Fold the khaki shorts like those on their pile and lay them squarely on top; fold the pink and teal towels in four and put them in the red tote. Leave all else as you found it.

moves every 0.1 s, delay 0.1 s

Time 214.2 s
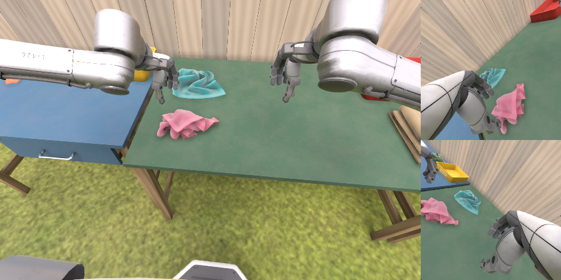C552 R550581359500600500491500600056t513515634i525587635m507587635r489587632e631560300 L471594372500600500470500405056t513485634i525414635m506413635r489413631e379533316 E506551

hold
hold
hold
hold
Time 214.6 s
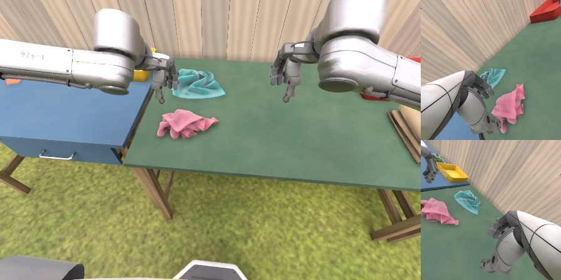C552 R550581359500600500491500600056t513515634i525587635m507587635r489587632e630560300 L471594372500600500470500405056t513485634i525414635m506413635r489413631e379533316 E506552

L499501497502500499500t500499500i500501500m500501500r500501500
L499504496505500499500t501495500i500505500m500505500r500505500
L498509495508501498500t501492500i500508500m500508500r500508500
L498513494510501497500t502491500i500505500r500505500
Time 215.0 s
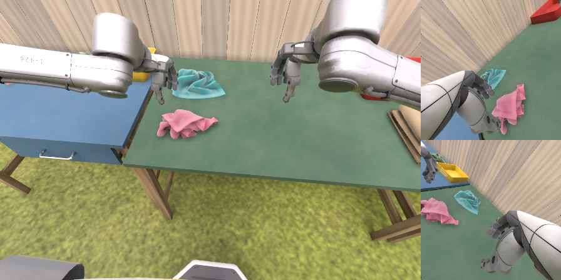C551 R550581359500600500491500600056t513515634i525587635m507587635r489587632e630560300 L471595372501600505470505405050t513483634i525417635m506416635r489415631e377536315 E506552

L497517493512501496500t501497500i500505500m500505500r500505500
L496520493513501495500t500497500i500504500m500504500r500504500
L496523493514501495500t500499500i500501500m500501500
L497525494515501495500t501488498i500506499m500503499
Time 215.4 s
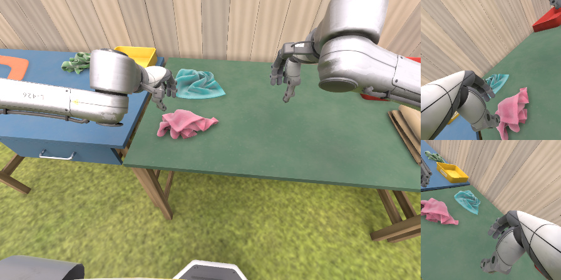C552 R550581359500600500491500600056t513515634i525587635m507587635r489587632e630560300 L470602370507597522470523408037t514477634i525423635m506423635r489422631e372549310 E506552

L498527495515501495500t500499500i500501500m500501500
L498529495514501495500t500497500i500503500m500502500e494540486
L499530496514502495500t499504501i500498500m500500501e496540485
L499531496515502495500i500499500e498541484
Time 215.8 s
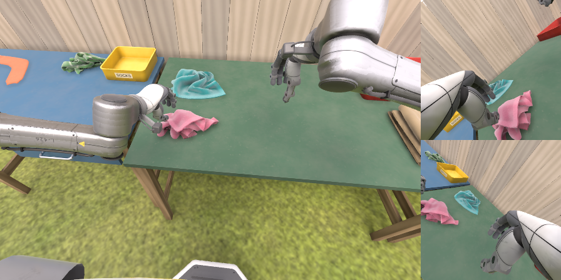C551 R550581359500600500491500600056t513515634i525587635m507587635r489587632e631560300 L469615369516589544471546416031t515472634i525426635m506424635r489423631e369566304 E506552

L499532496515501495500
L499533497514501495500
L500537498513501495500
L500541499512500496500e509541485
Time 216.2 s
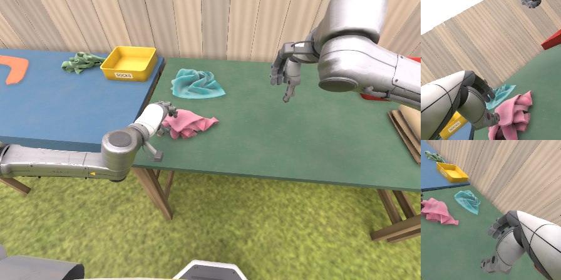C551 R550581359500600500491500600056t513515634i525587635m507587635r489587632e631560300 L469626369522578559473562427033t515474634i525424635m506424636r489423631e370583297 E506552

L500541500512500496500e512536489
L501535503511500496500e513530493
L504522509
L507508516502500499500
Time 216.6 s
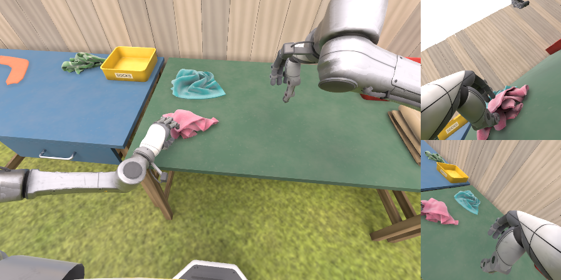C551 R550581359500600500491500600056t513515634i525587635m507587635r489587632e631560300 L469642370526566570477575438033t515474634i525424635m506424636r489423631e375596293 E506552

L508500519
L507499516
L504499509
hold
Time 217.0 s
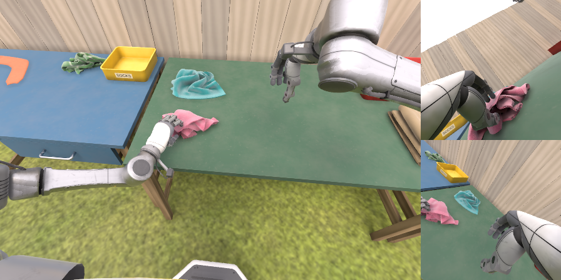C552 R550581359500600500491500600056t513515634i525587635m507587635r489587632e630560300 L472643378526566571477575438033t515474634i525424635m506424636r489423631e378598297 E506552

hold
hold
Lt500499500i500501500m500502499r500502500
Lt501496500i500504500m500506499r500505500
L500498500m500505500
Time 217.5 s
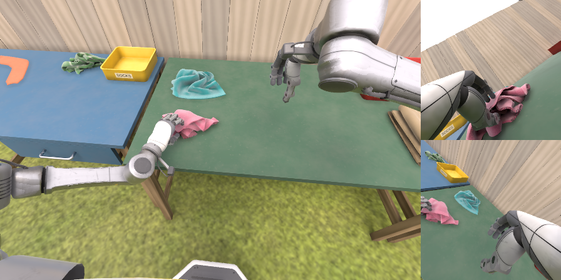C551 R550581359500600500491500600056t513515634i525587635m507587635r489587632e631560300 L472643378526566571477575438032t515474634i525425635m506425635r489424631e378598297 E506552

Lt501496500i500504500m500504500r499505500
Lt501497500i500504500m500504500r499505500
Lt500497500i500504500m500505500r500505500
Lt500497500i500504500r500505500
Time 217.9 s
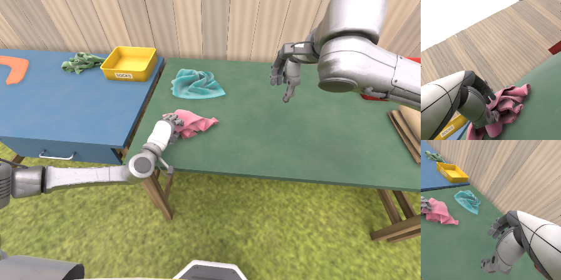C551 R550581359500600500491500600056t513515634i525587635m507587635r489587632e631560300 L472643378526566571477575438021t515468634i525431635m506432635r488432631e378597297 E506552

Lt501497500i500504500m500504500r500505500
Lt501497500i500504500m500505500r500505500
Lt501496500i500504500m500505500r500505500
Li500504500m500505500r500505500
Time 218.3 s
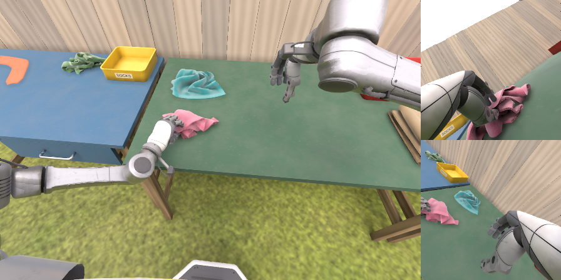C551 R550581359500600500491500600056t513515634i525587635m507587635r489587632e630560300 L472643378526566571477575438013t516465634i525435635m506437635r489437632e378597297 E506552

Lt501496500i500505500m500505500r500506500
Li500505500m500505500r500506500
Lt501496500i500505500m500505500r500506500
Li500505500m500505500r500506500
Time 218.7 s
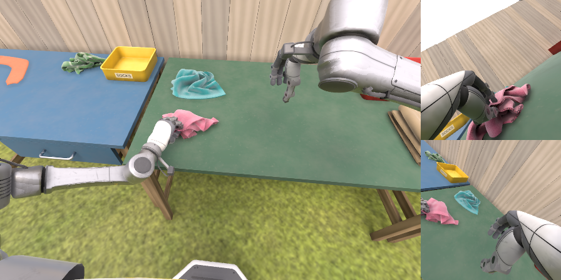C551 R550581359500600500491500600056t513515634i525587635m507587635r489587632e630560300 L472643378526566571477575438003t517461634i525441636m506443635r489444632e378597297 E506552

Lt501496501i500505500m500505500
Lt501495500i500506499
Lt501493500i500506499m500504499
Lt501491497i499505498
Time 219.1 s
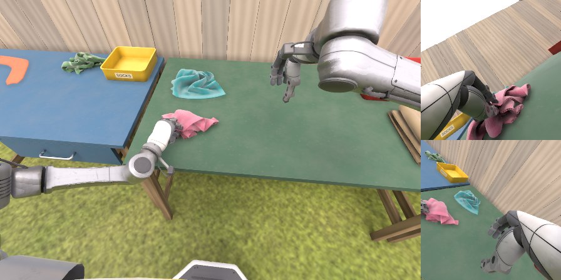C551 R550581359500600500491500600056t513515634i525587635m507587635r489587632e630560300 L472643378526566571477575438000t517461636i526444636m507445637r489449632e378597297 E506552

Lt503478492i497512495m499509495
Lt504466485i495518492m499513493
Lt505461482i495519491m499513493
Lt505462482i495518491
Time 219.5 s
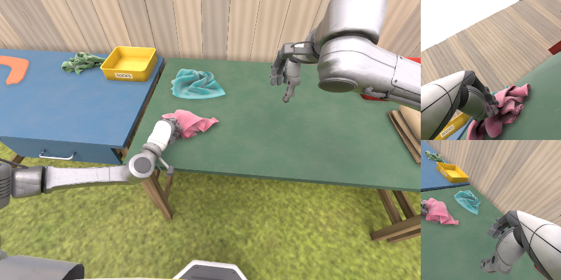C551 R550581359500600500491500600056t513515634i525587635m507587635r489587632e630560300 L472643378526566571477575438000t517460635i524447635m508446637r489449632e378597297 E506552

Lt505463483
Lt505463483
L501499500t505463483
Lt505463483
Lt505463483
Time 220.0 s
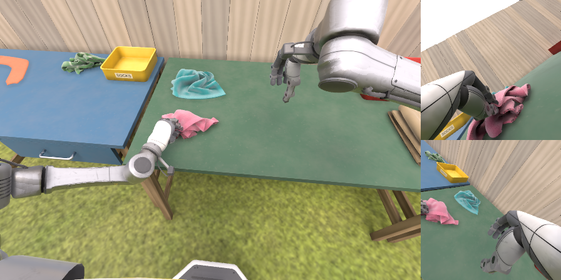C551 R550581359500600500491500600056t513515634i525587635m507587635r489587632e630560300 L472643379526566571477575438000t517459635i525446636m509446637r489449632e378598297 E506552

L500498500t505463483
Lt505463483
Lt505463483
Lt505463483
Lt505463483
L501499500t505464483
L501498500t505464483
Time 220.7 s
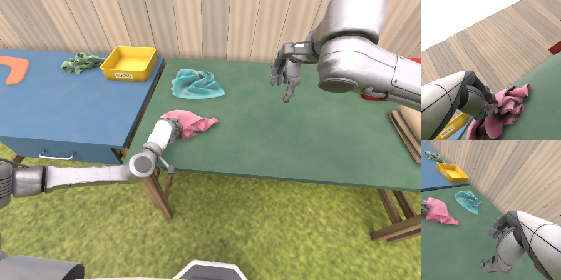C551 R550581359500600500491500600056t513515634i525587635m507587635r489587632e630560300 L472643379526566571477575438000t517459635i525446636m509445637r489449632e378597297 E506552

Lt505464483
Lt505464483
L500499500t505464483
Lt505464483
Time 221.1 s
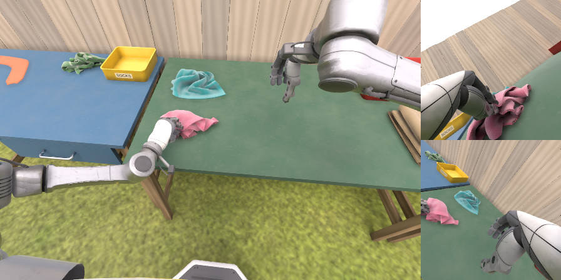C551 R550581359500600500491500600056t513515634i525587635m507587635r489587632e630560300 L473643379526566571477575438000t517459635i525446636m509445637r489449632e378597297 E506552

L500499499500501500500t505464483
Lt505464483
Lt505464483
L501498499t505464483
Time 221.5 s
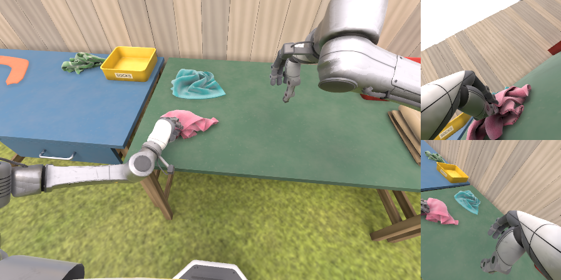C551 R550581359500600500491500600056t513515634i525587635m507587635r489587632e631560300 L472643379527566570477575438000t517459635i525446636m509445637r489449632e378597297 E506552

L501494500499500501500t505464483
L501489501498500501500t505464483e499491507
L501482503497500501500t505464483
L502475504495500502500t505464483
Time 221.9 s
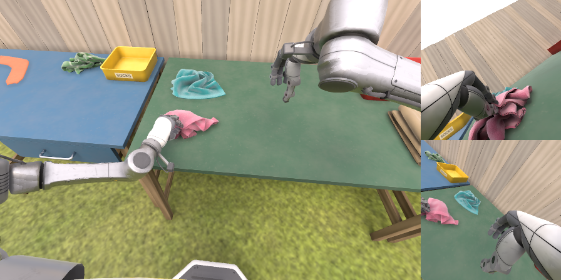C551 R550581359500600500491500600056t513515634i525587635m507587635r489587632e630560300 L473638380526568569476573436000t517459635i525446636m509445637r489449632e377594299 E506552

L502470505494500503500t505463483
L504467505494500503500t505463483e497474515
L504466506494500503500t505464483e499471517
L505466507493500502500t505464483e500471517
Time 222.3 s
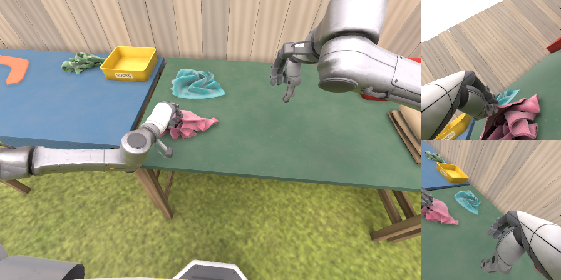C551 R550581359500600500491500600056t513515634i525587635m507587635r489587632e630560300 L474624383523576561473565429000t517459635i525446636m509445637r489449632e376583304 E506552

L505465508494500502500t505464483e501471516
L506466508494501502500t505464483e502470516
L507466508494501503500t505464483e504468517
L509467508495501503500t505464483e506470517
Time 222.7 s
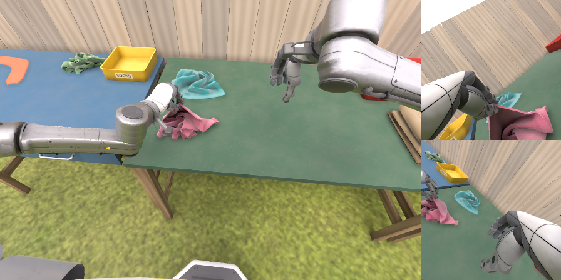C552 R550581359500600500491500600056t513515634i525587635m507587635r489587632e631560300 L477611386521582553470557424000t517459635i525446636m509445637r489449632e376570311 E506552

L510467508495502502500t505464483e506470515
L511467508495502502500t505464483
L511470507495501502500t505464483
L510474506495501502500t505464483
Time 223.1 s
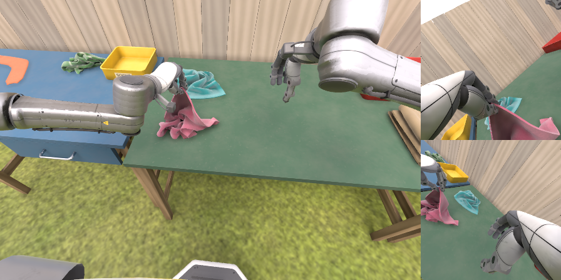C552 R550581359500600500491500600056t513515634i525587635m507587635r489587632e630560300 L481598390519586547466550420000t517459635i525446636m509445637r489449632e379558317 E506552

L508481505t505464483
L506486503498500501500t505464483
L503492501t505464483
Lt505464483
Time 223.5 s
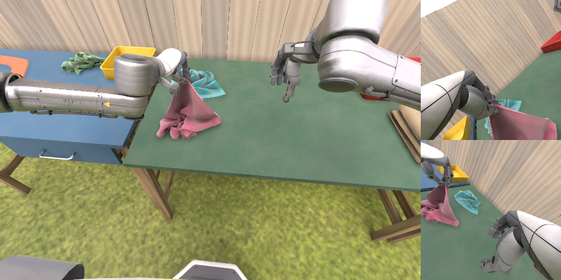C552 R550581359500600500491500600056t513515634i525587635m507587635r489587632e630560300 L483594391518588544465548419000t517459635i525446636m509445637r489449632e381552319 E506552

Lt505464483
Lt505464483
Lt505464483
Lt505464483
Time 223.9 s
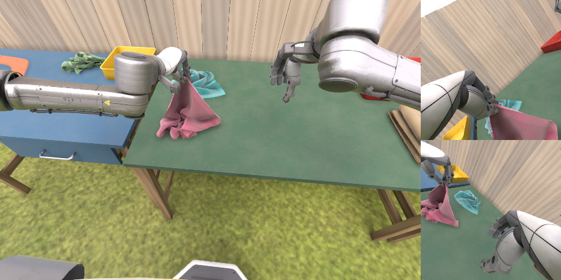C552 R550581359500600500491500600056t513515634i525587635m507587635r489587632e630560300 L483594391518588544466548419000t517459635i525446636m509445637r489449632e381552319 E506552

Lt505464483
Lt505464483
Lt505464483
Lt505464483
Lt505464483
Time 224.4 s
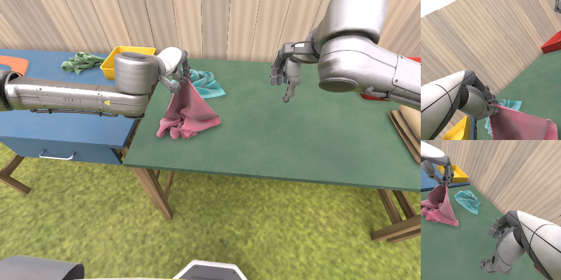C552 R550581359500600500491500600056t513515634i525587635m507587635r489587632e630560300 L483594391518588544466548419000t517459635i525446636m509445637r489449632e381552319 E506552

Lt505464483
Lt505464483
Lt505464483
Lt505464483
L501497499t505464483
L503493500t505464483
L506488501499500500500t505464483
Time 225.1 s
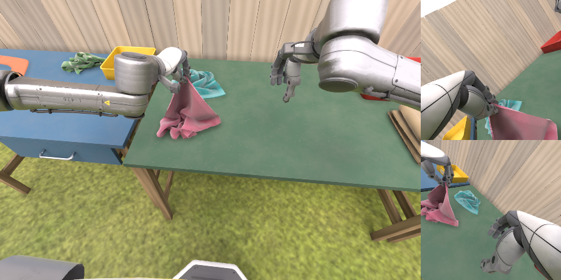C552 R550581359500600500491500600056t513515634i525587635m507587635r489587632e630560300 L483593391518588544466548419000t517459635i525446636m509445637r489449632e382552320 E506552

L509483501t505464483e509486509
L512479502499499501500t505464483
L514475502499498501500t505464483
L515472502499498500500t505464483
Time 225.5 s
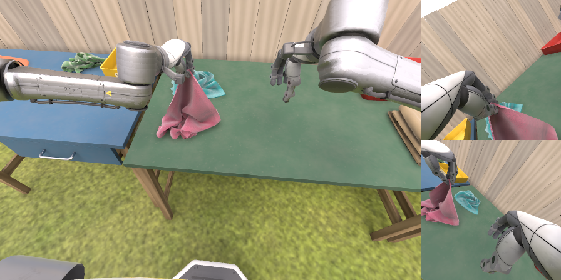C552 R550581359500600500491500600056t513515634i525587635m507587635r489587632e630560300 L488586392517589543466546418000t517459635i525446636m509445637r489449632e386546323 E506552

L515471502499498500500t505464483
L515472501499498501500t505464483
L514473500499499501500t505464483e515480509
L514473500499499500500t505464483e516479508
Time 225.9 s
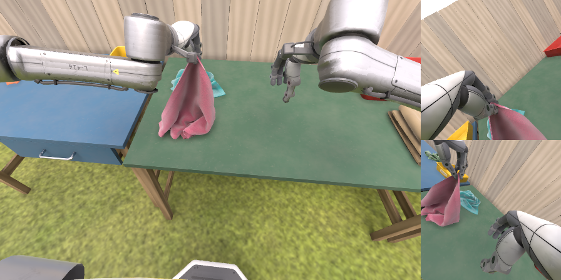C552 R550581359500600500491500600056t513515634i525587635m507587635r489587632e630560300 L494574393516590541468544416000t517459635i525446636m509445637r489449632e392538327 E506552

L515472500499498500500t505464483
L515472499500498500500t505464483
L515472499500498500500t505464483
L514474499500498500500t505464483
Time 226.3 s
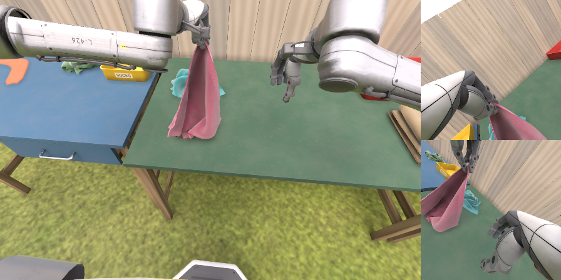C552 R550581359500600500491500600056t513515634i525587635m507587635r489587632e630560300 L501562394515590541470544415000t517459635i525446636m509445637r489449632e398530330 E506552

L512477499500498500500t505464483
L510481498501498500500t505464483
L508485498t505464483
L505491498t505464483
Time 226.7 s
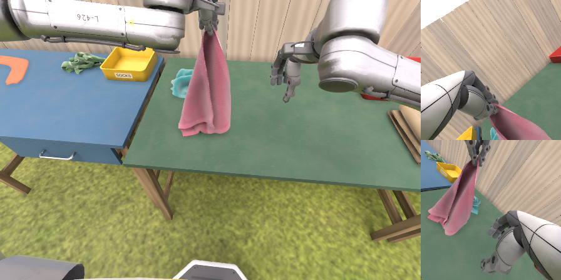C552 R550581359500600500491500600056t513515634i525587635m507587635r489587632e630560300 L505555394514590542472544414000t517459635i525446636m509445637r489449632e403526332 E506552

L501495499500500500500t505464483
L499498499t505464483
Lt505464483
Lt505464483
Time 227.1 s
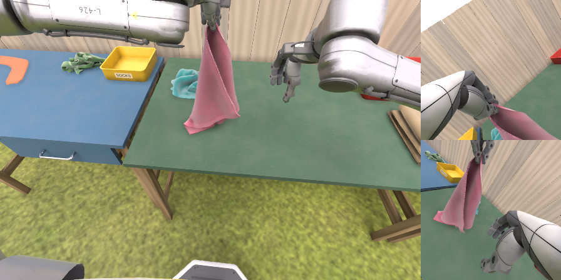C552 R550581359500600500491500600056t513515634i525587635m507587635r489587632e630560300 L506554394514590542472544414000t517459635i525446636m509445637r489449632e404525332 E506552

Lt505464483
Lt505464483
Lt505464483
Lt505464483
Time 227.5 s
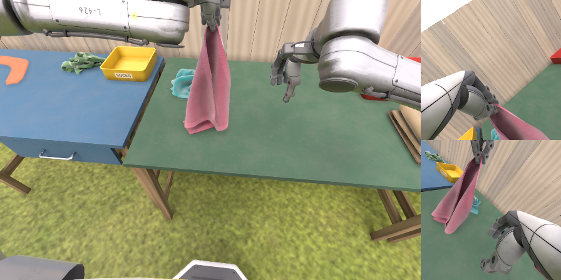C552 R550581359500600500491500600056t513515634i525587635m507587635r489587632e630560300 L506554394514590542472544414000t517459635i525446636m509445637r489449632e404526332 E506552

Lt505464483
Lt505464483
Lt505464483
Lt505464483
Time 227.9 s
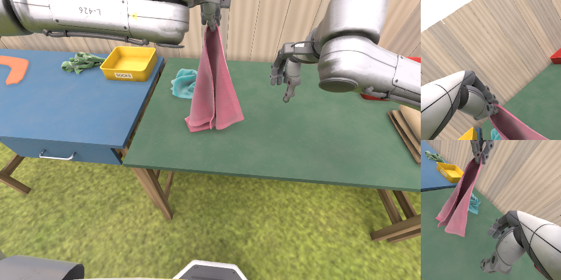C552 R550581359500600500491500600056t513515634i525587635m507587635r489587632e630560300 L506554394514590542472544414000t517459635i525446636m509445637r489449632e404526332 E506552

Lt505464483
Lt505464483
Lt505464483
Lt505464483
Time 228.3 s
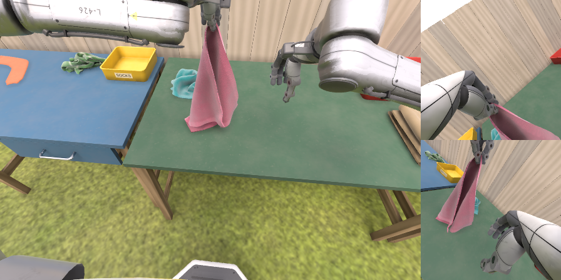C552 R550581359500600500491500600056t513515634i525587635m507587635r489587632e630560300 L506554394514590542472544414000t517459635i525446636m509445637r489449632e404526332 E506552

Lt505464483
Lt505464483
Lt505464483
Lt505464483
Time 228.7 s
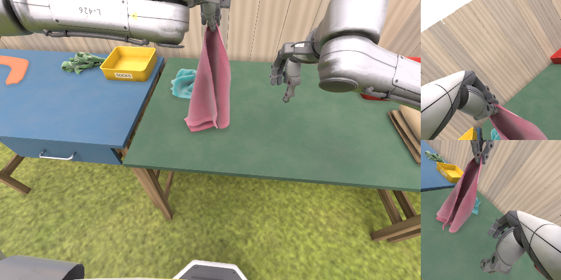C552 R550581359500600500491500600056t513515634i525587635m507587635r489587632e630560300 L506554394514590542472544414000t517459635i525446636m509445637r489449632e404526332 E506552

Lt505464483
Lt505464483
Lt505464483
Lt505464483
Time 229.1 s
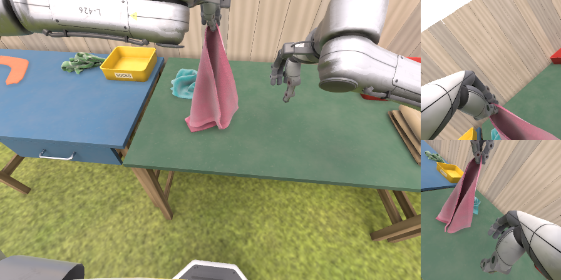C552 R550581359500600500491500600056t513515634i525587635m507587635r489587632e630560300 L506554394514590542472544414000t517459635i525446636m509445637r489449632e404526332 E506552

Lt505464483
Lt505464483
Lt505464483
Lt505464483
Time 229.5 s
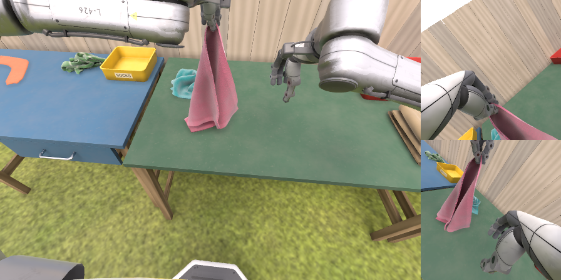C552 R550581359500600500491500600056t513515634i525587635m507587635r489587632e630560300 L506554394514590542472544414000t517459635i525446636m509445637r489449632e404526332 E506552

Lt505464483
Lt505464483
Lt505464483
Lt505464483
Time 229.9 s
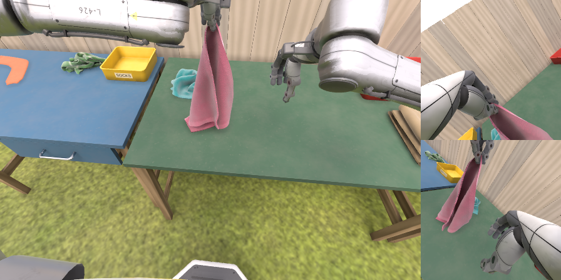C552 R550581359500600500491500600056t513515634i525587635m507587635r489587632e630560300 L506554394514590542472544414000t517459635i525446636m509445637r489449632e404526332 E506552

Lt505464483
Lt505464483
Lt505464483
Lt505464483
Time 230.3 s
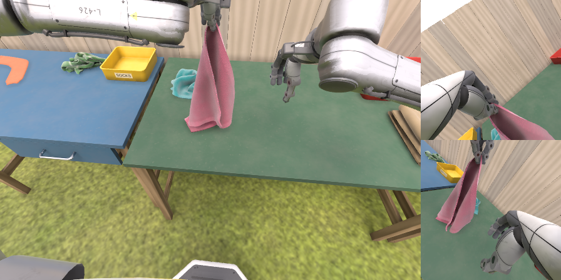C552 R550581359500600500491500600056t513515634i525587635m507587635r489587632e630560300 L506554394514590542472544414000t517459635i525446636m509445637r489449632e404526332 E506552

Lt505464483
Lt505464483
Lt505464483
Lt505464483
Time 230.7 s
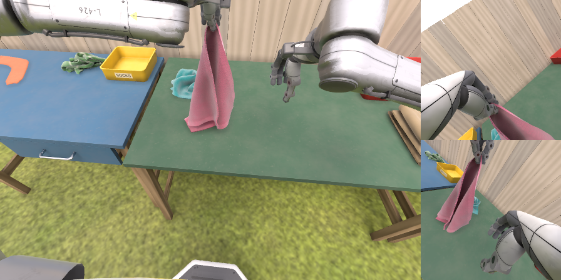C552 R550581359500600500491500600056t513515634i525587635m507587635r489587632e630560300 L506554394514590542472544414000t517459635i525446636m509445637r489449632e404526332 E506552

Lt505464483
Lt505464483
Lt505464483
Lt505464483
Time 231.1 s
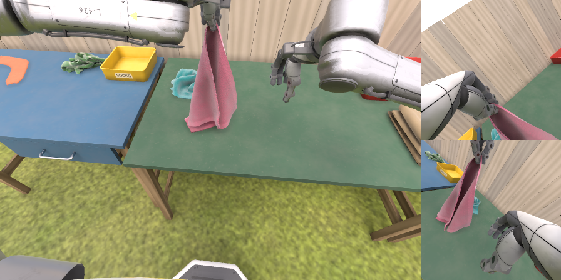C552 R550581359500600500491500600056t513515634i525587635m507587635r489587632e630560300 L506554394514590542472544414000t517459635i525446636m509445637r489449632e404526332 E506552

Lt505464483
Lt505464483
Lt505464483
Lt505464483
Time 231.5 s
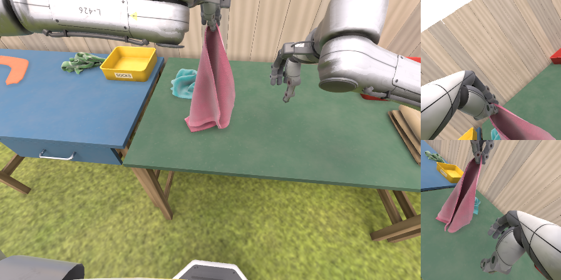C552 R550581359500600500491500600056t513515634i525587635m507587635r489587632e630560300 L506554394514590542472544414000t517459635i525446636m509445637r489449632e404526332 E506552

Lt505464483
Lt505464483
Lt505464483
Lt505464483
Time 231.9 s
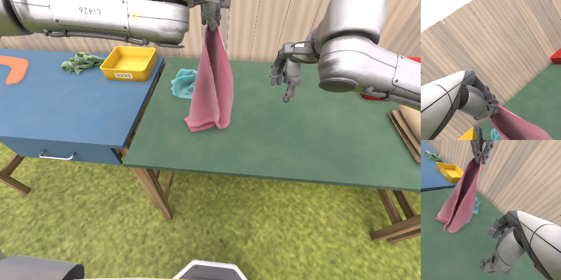C552 R550581359500600500491500600056t513515634i525587635m507587635r489587632e630560300 L506554394514590542472544414000t517459635i525446636m509445637r489449632e404526332 E506552

Lt505464483
Lt505464483
Lt505464483
Lt505464483
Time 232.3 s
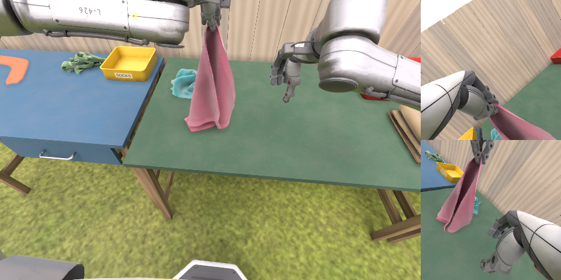C552 R550581359500600500491500600056t513515634i525587635m507587635r489587632e630560300 L506554394514590542472544414000t517459635i525446636m509445637r489449632e404526332 E506552

Lt505464483
Lt505464483
Lt505464483
Lt505464483
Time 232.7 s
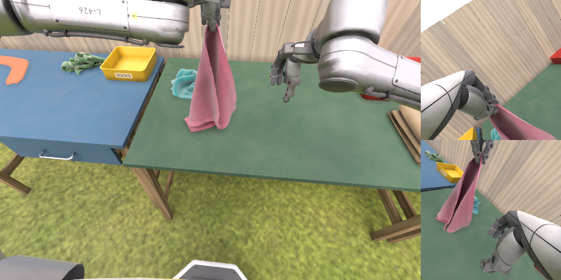C552 R550581359500600500491500600056t513515634i525587635m507587635r489587632e630560300 L506554394514590542472544414000t517459635i525446636m509445637r489449632e404526332 E506552

Lt505464483
Lt505464483
Lt505464483
Lt505464483
